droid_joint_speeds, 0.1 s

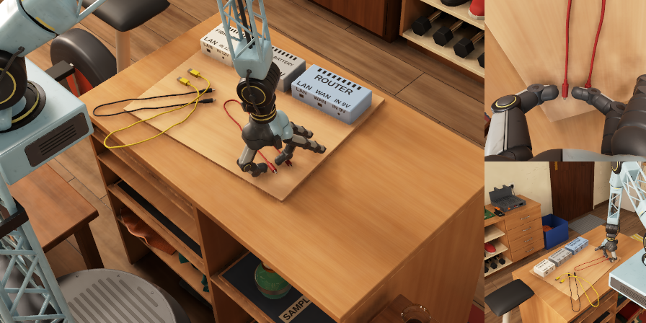R joints 27 55 -1 120 32 3 -45, 534 -243 20, 5 -1 -100, 96 -26 5, 21, tips 0 -24 158, 30 125 157, 0 21 160, -30 125 157. Torso joints 635. Camera -302 -1198 1380, 42 54 -72, 73 -68 -8

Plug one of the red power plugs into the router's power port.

[0.01, 0.06, 0.02, -0.03, 0.00, -0.04, 0.01, 0.86, 0.000, 0.000, 0.000, 0.000, 0.000, 0.000, 0.000, 0.000, 0.000, 0.000, 0.000, 0.000, 0.000]
